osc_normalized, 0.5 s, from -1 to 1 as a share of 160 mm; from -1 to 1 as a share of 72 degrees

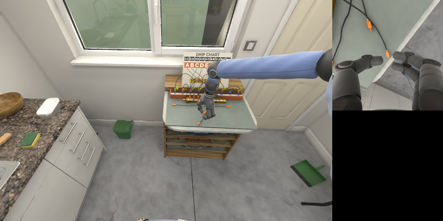R 816 -254 953, 1 0 -100, -89 -46 -1, 21, tips 0 -22 159, 15 21 160, -15 21 160. Base. Camera 139 -5 1712, 68 2 -73, 2 -100 0

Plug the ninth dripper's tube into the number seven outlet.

[-0.042, 0.087, -0.015, -0.002, 0.000, 0.213, 0.72, 0.000, 0.000, 0.000, 0.000, 0.000, 0.000, 0.000, 0.000, 0.000, 0.000, 0.000, 0.000]
